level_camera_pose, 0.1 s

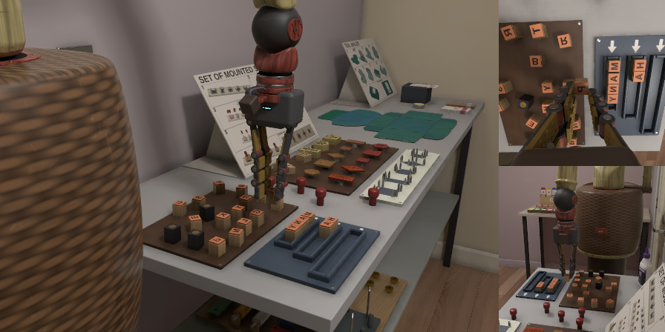R 42 315 818, -1 100 1, 87 1 -50, 19. Camera 395, 0 32 95, 100 -1 0
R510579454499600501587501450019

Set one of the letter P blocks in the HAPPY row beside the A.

R522580444499600500586500449011
